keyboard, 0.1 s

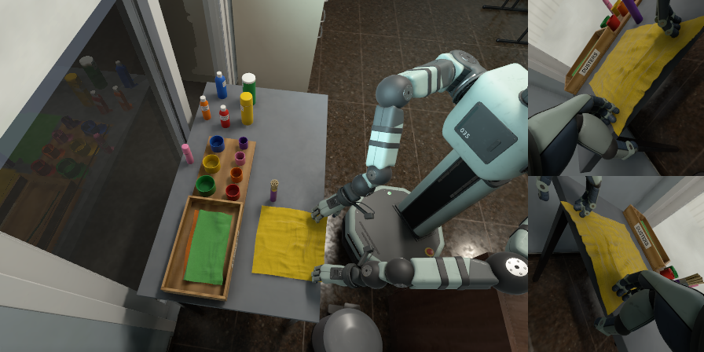R 231 969 390, 3 100 2, -96 4 -26, 50, tips 13 8 104, 17 71 105, 3 71 105, -11 71 103. L 214 970 191, 4 100 0, 98 -3 -20, 49, tips 13 -8 104, 18 -74 105, 3 -65 105, -10 -71 103. Base. Camera 971, 1 87 50, 100 -1 0

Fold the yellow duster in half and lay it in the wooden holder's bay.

R> s1 x2 L> d1 s1 x2 middle 0 -2 1
